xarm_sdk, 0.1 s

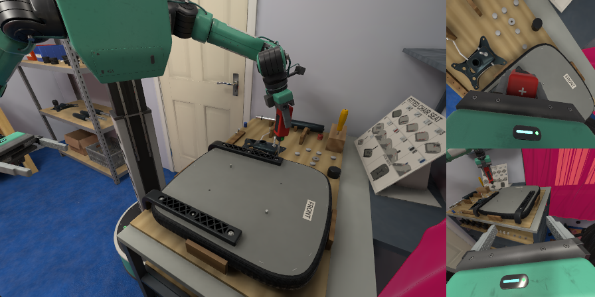R 292 -317 228, 63 73 -26, 76 -65 -1, 110. L 548 363 248, 15 31 -94, 90 -44 -1, 42. Base. Camera 947 -195 523, -70 51 -51, 59 80 -1
right.set_servo_cartesian([291.6, -317.0, 228.5, -177.8, -74.7, 47.1])
right.set_gripper_position(850)
left.set_servo_cartesian([548.0, 362.9, 247.5, -179.5, -20.3, 63.4])
left.set_gripper_position(323)
base.move(0.0, 0.0, 0.0)

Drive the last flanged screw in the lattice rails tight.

right.set_servo_cartesian([291.7, -317.0, 228.5, -177.8, -74.7, 47.1])
left.set_servo_cartesian([547.7, 363.0, 244.1, -179.6, -20.1, 63.3])
left.set_gripper_position(250)
base.move(-0.2, 0.0, 0.0)
